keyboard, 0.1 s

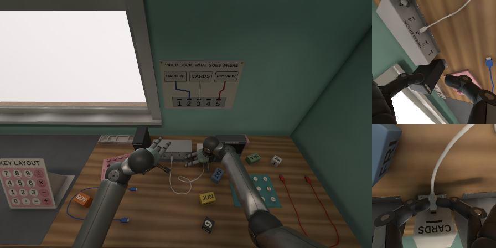R 99 761 466, -7 97 22, -100 -5 -7, 7, tips 0 -15 129, 23 103 128, 0 10 131, -23 103 128. L -155 606 384, -6 83 55, -53 44 -73, 32, tips 0 26 128, 23 -102 129, 0 -24 130, -23 -103 129. Base. Head 0 44. Camera 1554, 0 70 72, 100 0 0

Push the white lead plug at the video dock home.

R> w2 x7 L> x1
